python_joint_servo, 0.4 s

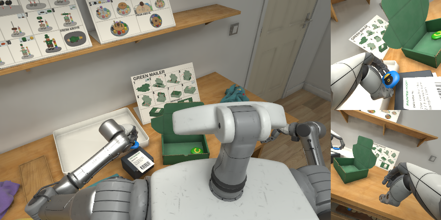R joints 4 33 18 119 73 -77 -9, 549 -362 975, 15 44 -88, 85 39 34, 30, tips 15 27 134, 25 74 135, 6 73 135, -11 74 132. L joints 21 51 -31 123 34 -69 33, 598 261 940, 8 -2 -100, -93 35 -8, 46, tips 13 -17 134, 26 -79 136, 7 -79 135, -12 -72 130. Torso joints 783. Base. Camera -211 137 1780, 78 -5 -62, -7 -100 -2
right.servo_j([0.077, 0.575, 0.321, 2.078, 1.276, -1.350, -0.159])
right.gripper.move(0.030)
right.move_thumb(0.015, 0.027, 0.134)
right.move_index(0.025, 0.074, 0.135)
right.move_middle(0.006, 0.073, 0.135)
right.move_ring(-0.011, 0.074, 0.132)
left.servo_j([0.364, 0.885, -0.534, 2.148, 0.601, -1.199, 0.570])
left.gripper.move(0.046)
left.move_thumb(0.013, -0.017, 0.134)
left.move_index(0.026, -0.079, 0.136)
left.move_middle(0.007, -0.079, 0.135)
left.move_ring(-0.012, -0.072, 0.130)
torso.move(0.783)
base.move(0.000, 0.000, 0.000)

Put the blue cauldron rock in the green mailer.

right.servo_j([0.077, 0.575, 0.322, 2.078, 1.277, -1.350, -0.160])
right.move_middle(0.007, 0.073, 0.135)
left.servo_j([0.505, 0.648, -0.717, 2.127, 0.409, -1.350, 0.668])
left.gripper.move(0.031)
left.move_thumb(0.012, -0.036, 0.131)
left.move_index(0.024, -0.065, 0.133)
left.move_middle(0.007, -0.075, 0.134)
